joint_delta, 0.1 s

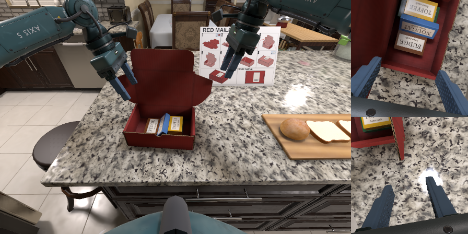R joints 111 27 -100 60 -63 93 -56, 575 -165 1138, -1 21 -98, 100 0 -1, 47. L joints 99 39 -84 83 -71 88 -46, 522 144 1104, 0 -34 -94, -100 4 -2, 79. Torso joints 416. Base. Head 0 42. Camera 113 0 1350, 74 0 -67, 0 -100 0

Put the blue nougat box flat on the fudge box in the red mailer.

R499500500501499499500500 L457517508538510435487515 T501 B500500500
